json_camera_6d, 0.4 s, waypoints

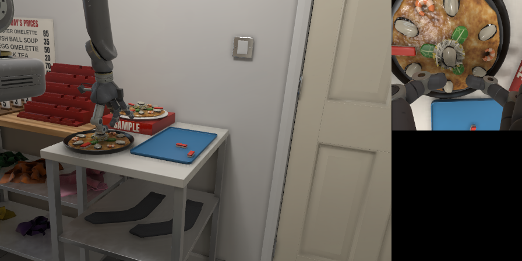R -314 -9 1108, -3 92 39, 27 -37 89, 29, tips 0 -28 158, 30 119 162, 0 25 160, -30 120 161. Base. Camera 379, 6 -96 -27
{"arm": {"position": [-0.314, -0.009, 1.108], "rotation": [-0.962, -0.130, 0.241, 0.273, -0.372, 0.887], "gripper": 0.029, "thumb": [0.000, -0.028, 0.158], "index": [0.030, 0.119, 0.162], "middle": [0.000, 0.025, 0.160], "ring": [-0.030, 0.120, 0.161]}, "base": [0.000, 0.000, 0.000]}

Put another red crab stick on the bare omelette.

{"arm": {"position": [-0.167, 0.001, 1.115], "rotation": [-0.954, -0.141, 0.265, 0.298, -0.332, 0.895], "gripper": 0.029, "thumb": [0.000, -0.027, 0.158], "index": [0.030, 0.126, 0.156], "middle": [0.000, 0.025, 0.160], "ring": [-0.030, 0.125, 0.158]}, "base": [0.000, 0.000, -0.001]}
